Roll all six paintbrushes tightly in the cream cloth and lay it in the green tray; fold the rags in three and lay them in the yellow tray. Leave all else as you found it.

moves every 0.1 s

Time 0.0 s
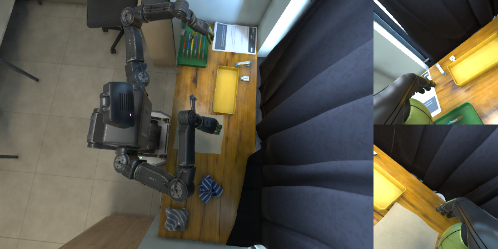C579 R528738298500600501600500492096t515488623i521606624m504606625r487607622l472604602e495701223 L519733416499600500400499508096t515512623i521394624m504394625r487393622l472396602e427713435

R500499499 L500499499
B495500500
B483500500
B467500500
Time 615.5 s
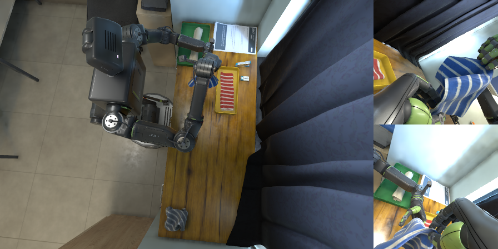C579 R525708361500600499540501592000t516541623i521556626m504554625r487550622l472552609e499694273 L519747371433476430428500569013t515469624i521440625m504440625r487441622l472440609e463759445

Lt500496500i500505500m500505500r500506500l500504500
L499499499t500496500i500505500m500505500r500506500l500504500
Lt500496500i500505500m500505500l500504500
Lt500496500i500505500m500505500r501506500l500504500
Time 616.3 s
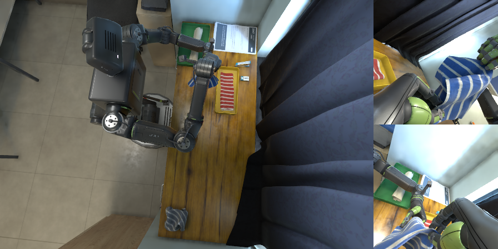C579 R525708361500600499540501592000t516541623i521556626m504554625r487550622l472552609e499694273 L519747371433476430428500569000t516463626i522450626m504450627r488452622l472450609e463759445

Lt500487496i499507497m501505497
Lt501479492i498512495m501507496
Lt502474489i498515494m501508496
hold
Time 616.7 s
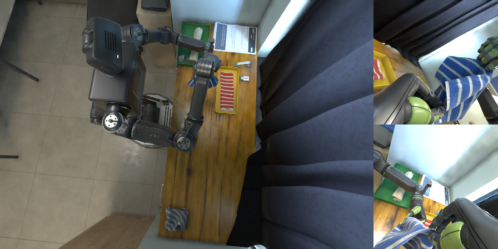C579 R525708361500600499540501592000t516541623i521556626m504554625r487550622l472552609e499694273 L519747371433476430428500569000t515462626i521450625m504452626r488453622l472451609e463759445

hold
hold
hold
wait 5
L499495500502499498500
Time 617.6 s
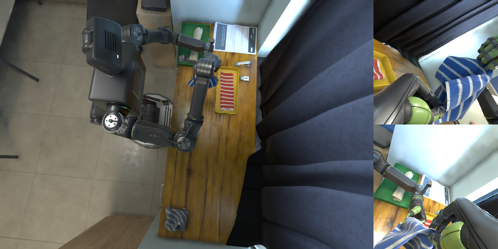C579 R525708361500600499540501592000t516541623i521556625m504554625r487550622l472552609e499694273 L519747371433477430428500569000t515462625i520450625m504452626r488453622l472451609e463759445

R499498498501501501500 L499492500504499497500
R498497498501502502500 L500487501506498495500
R498497497502503503500 L501483502508497493500
R498496497502504503500 L501479503511496491500
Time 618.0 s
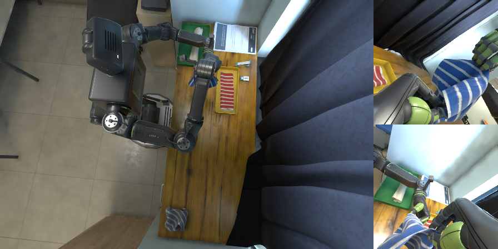C579 R525707360496600502543500590000t516541623i521556625m504554625r487550622l472552609e499694273 L520742372434490426426499567000t515462625i520450625m504452626r488453622l472451609e463755449

R498496497502505503500 L500476503512496490500
R498495497502505503500 L500474503513496489500
R498495496503504504500 L501474503513496489500
R499495496503504504500 L501475503513495490500e505473518
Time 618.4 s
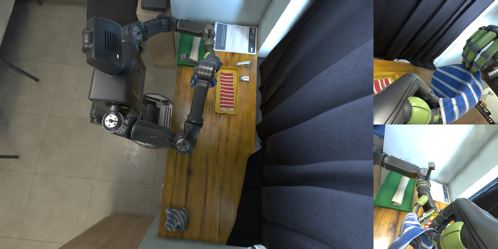C579 R524706359491599506549500587000t516541623i521556625m504554625r487550622l472552609e498694271 L521733374439515422421499562000t515461625i520450625m504452626r488453622l472451609e465746457

R499496496502504504500 L500476502513495490500
R498496497502505504500 L500476502513496489500
R498495497502505503500t502518493 L500477502512496489500
R498495497502505503500t501513496i500491497m500497499r500501500l500502500 L500481502511496492500
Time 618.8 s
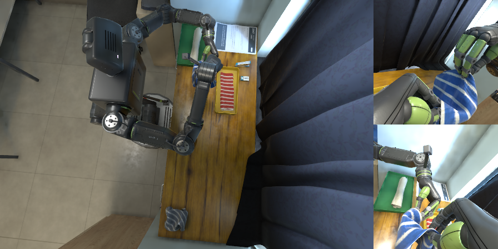C579 R524704358486599509555500583000t516541623i521556626m504554625r487550622l472552609e498694270 L522724375448538424417500556000t515461625i520450625m504452626r488453622l472451609e467735463

R498494497503505503500t500501499i500499499m500503500r500507500l500505500 L500483502509496494500
R498494497503504503500t499493501i500504500m500506501r501507499l500510500 L500485502507496495500
R498494497502504503500t499491501i500505500m500506501r500510500 L500486502506496496500
R499494497502505503500t499488501i500509500m500508500r500509500l500509500 L500488501505496497500
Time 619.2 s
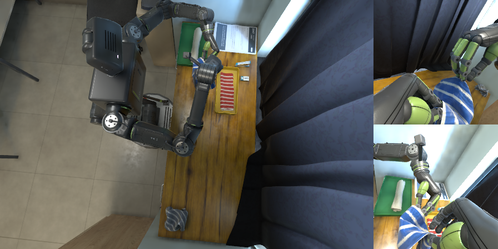C579 R523702358483597514561500579011t515534624i521560626m504560626r487559622l472561609e498694269 L523719376455549425414500551000t515461625i520450625m504452626r488453622l472451609e468729465

R499493497503505503500t500493501i500505500m500505500l501506500 L500489501505496497500
R498494496503505503500t500493500i500507500m500506500r500507500l501508500 L500489501506496496500
R498494494502505503500m500504500r500505500 L500488501506496496500
R498495492502505503500t500493500i500507500m500507500r500507500l500507500 L500488501506496497500
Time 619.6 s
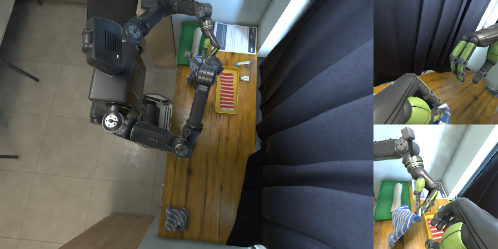C579 R523700357479596518566500575025t515527624i521567625m504567625r487567622l473569609e497694267 L523715377461556427412500547000t515461625i520450626m504452626r488453622l472451609e469724467

R498495490503505503500t500496500i500504500m500504500 L499488501506496497500
R498497487506507504500t500496500i500503500m500504500r500504500l500504500 L499486501509496496500
R497498482508510506500m500501500 L500484501511496495500
R497499477510511507500 L500483500513496494500
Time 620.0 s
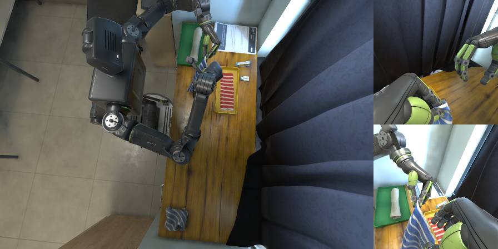C579 R522699351475592531575498566035t515522624i521571625m504572625r487572622l473574609e495696261 L524710378470569434409499541000t515461625i520450626m504453625r488453622l472451609e471719467

R497500475511511508500 L499482500513495494500
R497502474510511508500 L499481501513495495500
R496503474510512508500 L500482501513495495500
R496505476510512507500 L500482500513496495500
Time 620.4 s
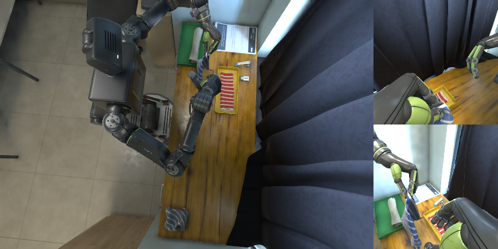C579 R521700341472582549586499551035t515522624i521571625m504572625r487572622l473574609e489703248 L525703379481583447406500534000t515461625i520450626m504453625r488453622l472451609e478712464

R497510477511511507500 L499483500513496495500
R497518479512510506500 L499484499514496495500
R497525481512509505500 L499486497515496496500
R497530486512508504500 L499487497515496496500
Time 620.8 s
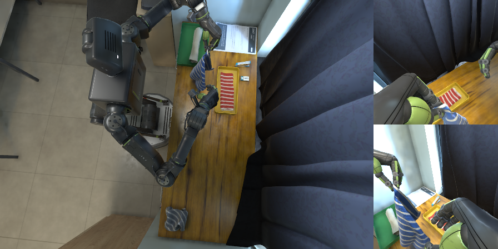C579 R521708333474570567593498538035t515522624i521571625m504572625r487573622l473574609e478714237 L526697380489593465404499528000t515461625i520450625m504453625r488453622l472451609e485703458

R498534490512508503500 L498488498514496496500
R498535493511507503500 L498489498513497497500
R498534493511507503500 L499490497513497497500e508473487
R498534493511508503500 L499490497514497497500e504469490
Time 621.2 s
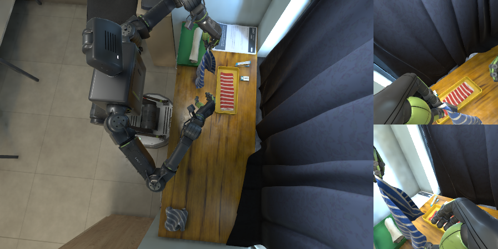C579 R521723330479556580596497527035t515522624i521571625m504572625r487573622l473574609e465726230 L526694379495599485403499523000t515461625i520450625m504453625r488453622l472451609e490693452

R497534493511508503500 L499490498514496496500e502469490
R497534494511507503500 L498490497513497496500e502472489
R498534494511507503500 L499491497513497497500e501473488
R498530495509507503500 L499492498511497497500e499474489
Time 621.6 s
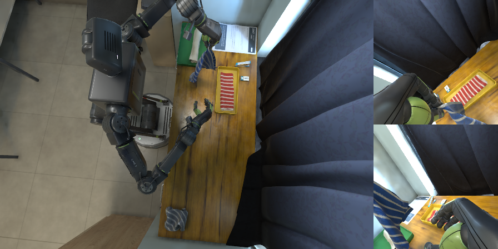C579 R520738327486542590599498516035t515522624i521571625m504572625r487573622l473574609e453735226 L526690379500600504402499518000t515461625i520450625m504453625r488453622l472451609e491680448

R498525495507505503500 L499493499509497498500e497477492
R499518497506504502500 L499494500507498498500e496481494
R499513498504503501500 L499496500505499498500e497487496
R499506499 Le499494497
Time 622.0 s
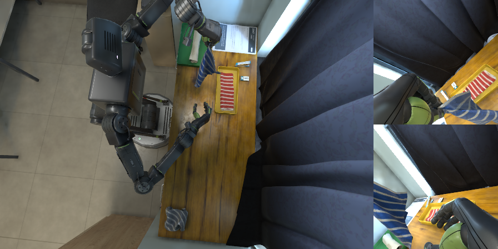C579 R520745326490534593599500511035t515522624i521571625m504572625r487573622l473574609e447738226 L526688379503599514401500516000t515461625i520450625m504453625r488453622l472451609e489672445

L499499500
hold
hold
hold
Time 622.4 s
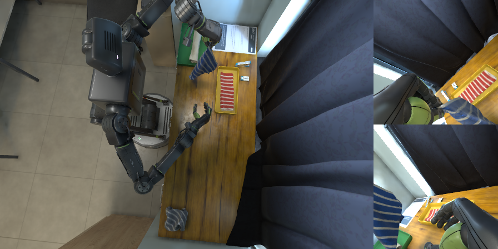C579 R520745326490535593599500511035t515522624i521571625m504572625r487573622l473574609e447738226 L526688379503599514401500516000t515461625i520450625m504453625r488453622l472451609e489672445

hold
R499499501
R499499502 L499499502
R499498503
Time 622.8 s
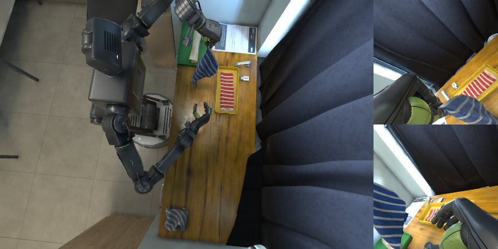C579 R520745326490535593599500511035t515522624i521571625m504572625r487573622l473574609e447738226 L526688379503599514401500516000t515461625i520450625m504453625r488453622l472451609e489672445

hold
hold
hold
hold
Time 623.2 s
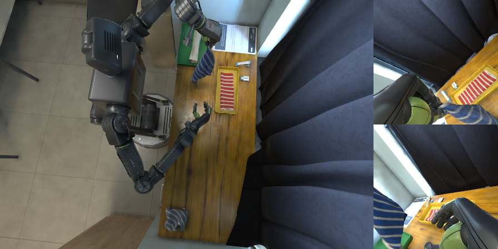C579 R520745327490535593599500511035t515522624i521571625m504572625r487573622l473574609e447739226 L526688379503599514401500516000t515461625i520450625m504453625r488453622l472451609e489672445

hold
hold
hold
hold
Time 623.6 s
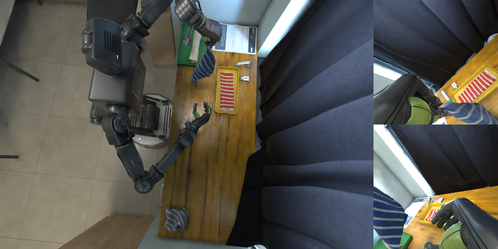C579 R520745327490535593599500511035t515522624i521571625m504572625r487573622l473574609e447739226 L526688379503599514401500516000t515461625i520450625m504453625r488453622l472451609e489672445

hold
hold
hold
hold
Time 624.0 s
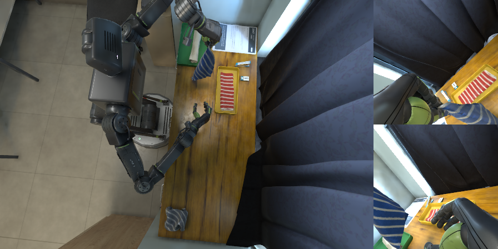C579 R520745327490535593599500511035t515522624i521571625m504572625r487573622l473574609e447739226 L526688379503599514401500516000t515461625i520450625m504453625r488453622l472451609e489672445

hold
hold
hold
hold
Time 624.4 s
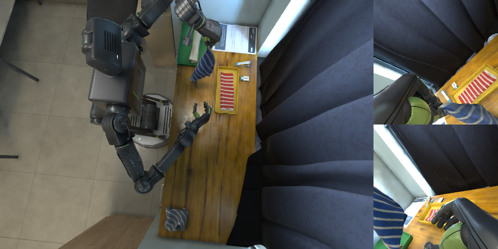C579 R520745327490535593599500511035t515522624i521571625m504572625r487573622l473574609e447739226 L526688379503599514401500516000t515461625i520450625m504453625r488453622l472451609e489672445

hold
hold
hold
hold
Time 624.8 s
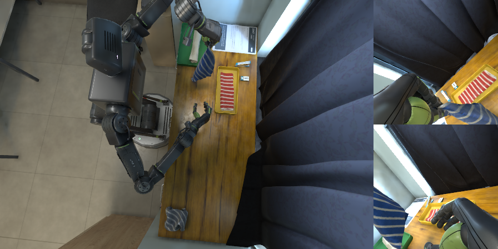C579 R520745327490535593599500511035t515522624i521571625m504572625r487573622l473574609e447739226 L526688379503599514401500516000t515461625i520450625m504453625r488453622l472451609e489672445

hold
hold
hold
hold
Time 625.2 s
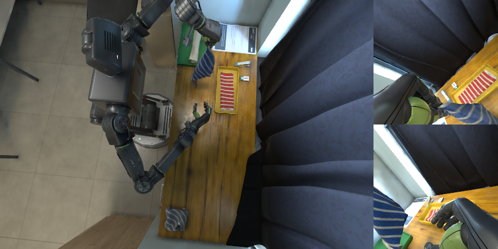C579 R520745327490535593599500511035t515522624i521571625m504572625r487573622l473574609e447739226 L526688379503599514401500516000t515461625i520450625m504453625r488453622l472451609e489672445

hold
hold
hold
hold
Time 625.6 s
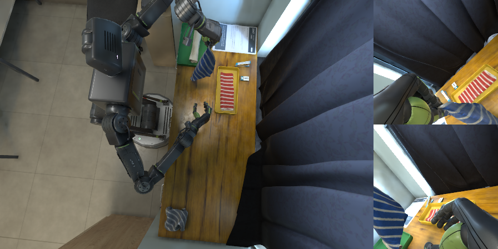C579 R520745327490535593599500511035t515522624i521571625m504572625r487573622l473574609e447739226 L526688379503599514401500516000t515461625i520450625m504453625r488453622l472451609e489672445

hold
hold
hold
hold
hold
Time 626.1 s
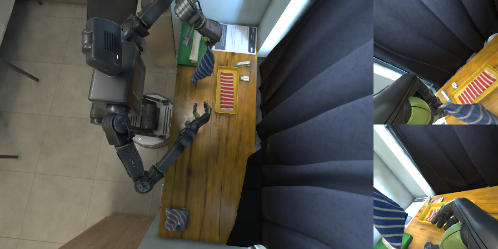C579 R520745327490535593599500511035t515522624i521571625m504572625r487573622l473574609e447739226 L526688379503599514401500516000t515461625i520450625m504453625r488453622l472451609e489672445

hold
hold
hold
hold
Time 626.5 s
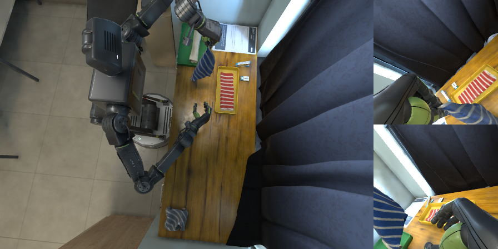C579 R520745327490535593599500511035t515522624i521571625m504572625r487573622l473574609e447739226 L526688379503599514401500516000t515461625i520450625m504453625r488453622l472451609e489672445

hold
hold
R500499501501500500500 L499499501500502500500
R502498501501499500500 L498499501500505500500e495497504
R503497502501498500500 L498499501500508500500e492495506
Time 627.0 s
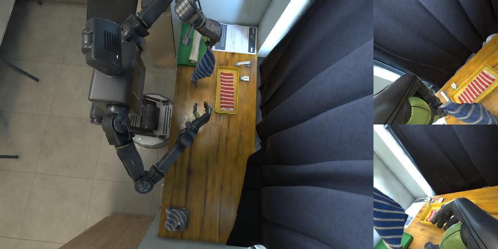C579 R521745327490534594599500511035t515522624i521571625m504572625r487573622l473574609e447739226 L526688379503599514402500519000t515461625i520450625m504453625r488453622l472451609e488672446

R504496503501497500500 L498499500500510500500
R505496504501496500500 L499499501500512500500
R506496504501495500500 L499499501500515500500
R507495505501495501500 L499499501500516500500
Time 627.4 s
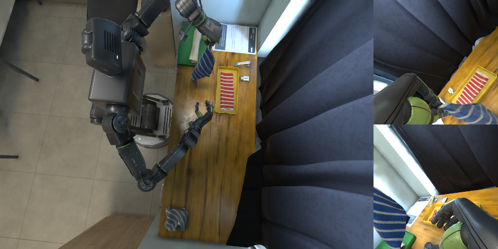C579 R523743328484532593599500517035t515522624i521571625m504572625r487573622l473574609e451741229 L526688379505599513407500536000t515461625i520450625m504453625r488453622l472451609e486674449

R507495504501496501500t500501500r500499500l500499500 L499499501500516500500
R506495504501496500500 L498499500500515500500
R506495504502495500500 L498499500500515500500e496505507
R507495505502495500500 L498499500500516500500
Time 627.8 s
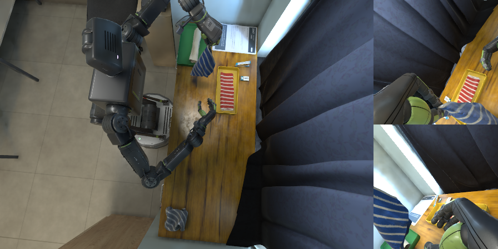C579 R526741330477530593597501524034t515522624i521571625m504572625r487572622l473574609e455743232 L526688379508599512418500557000t515461625i520450625m504453625r488453622l472451609e485677452

R507495505501495500500i500499500m500499500 L499499501500516500500
R506495504501496500500 L499499501500515500500
R506495504502496500500 L499499500500515500500
R506495504502495500500 L498499500500516500500
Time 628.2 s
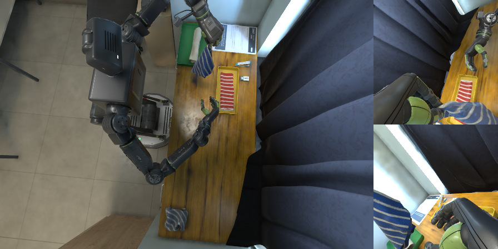C579 R529740332471528592595500530033t515523624i521571625m504571625r487572622l473574609e460745236 L526688379511599510433500575000t515461625i520450625m504453625r488453622l472451609e485680454

R506495504501495501500 L498499500500516500500
R506495505501496501500 L499499500500516500500
R505496505501496500500 L499499501500515500500
R505495504502495500500 L499499501500515500500
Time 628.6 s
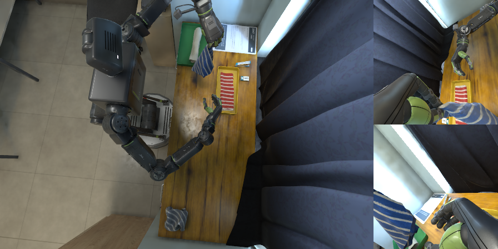C579 R531738334464526590593501537033t515523624i521571625m504571625r487572622l473574609e465745241 L526688379512599507453500588000t515461625i520450625m504453625r488453622l472451609e486683454

R505495504502495500500t500501500r500499500l500499500 L498499500500516500500
R505495505501495500500 L498499500500516500500
R505495506501496500500 L499499500500516500500
R505495506501496501500 L499499500500516500500
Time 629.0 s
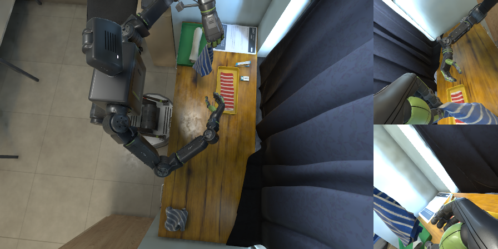C579 R534736336458524588590500543032t515523624i521571625m504571625r487571622l473573609e469746245 L526688380514599503475500597000t514461625i520450625m504453625r488453622l472451609e487685454

R505495506501495501500 L498500500501516500500
R505494507500495500500 L498499500501515500500e504499495
R505494508500495500500 L499499500500515500500
R504494508501495500500 L499499500500516500500
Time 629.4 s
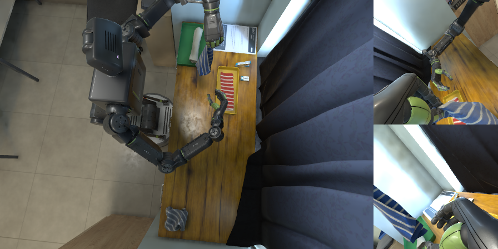C579 R536734339452523585587500549032t515523624i521571625m504571625r487571622l473573609e475744250 L526688380514599501495500600000t514461625i520450625m504453625r488453622l472451609e489686452

R504494507501495500500 L499499500500516500500
R504494507501496500500 L499499500500515500500
R503494508500496500500 L499499500500515500500
R503494508500495500500 L498499499501516500500
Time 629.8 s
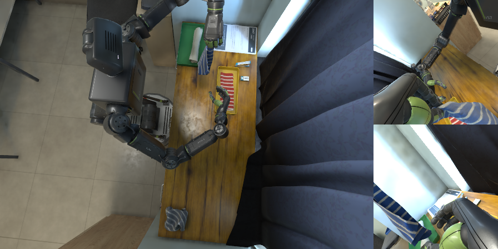C579 R538732343446522581583500556032t515523624i521571625m504571625r487571622l473573609e480743255 L526688380514599497521500598000t515461625i520450625m504453625r488453622l472451609e492687448

R503494508501495500500 L498499499501516500500
R503494507501495500500 L499499500500516500500
R503494507500495500500 L499499500500515500500
R502494507500496500500 L499499500501513500500
